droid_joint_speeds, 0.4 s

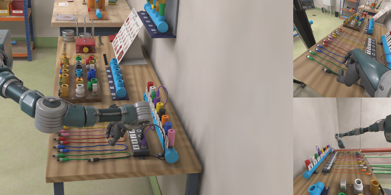R joints 75 50 -81 63 122 -102 -72, 493 -273 77, -45 -7 -89, -11 99 -2, 12, tips 17 28 106, 17 67 108, 6 44 74, -10 41 66, -21 39 60. Torso joints 646. Base. Camera 369 -1564 915, 18 88 -44, 98 -18 5

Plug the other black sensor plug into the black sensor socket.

[-0.02, -0.04, -0.02, -0.08, 0.02, -0.10, -0.02, 0.87, 0.000, 0.000, 0.000, 0.000, 0.000, 0.000, 0.000, 0.000, 0.000, 0.000, 0.000, 0.000, 0.000, 0.000, 0.000, 0.000, 0.000, 0.000, 0.000]
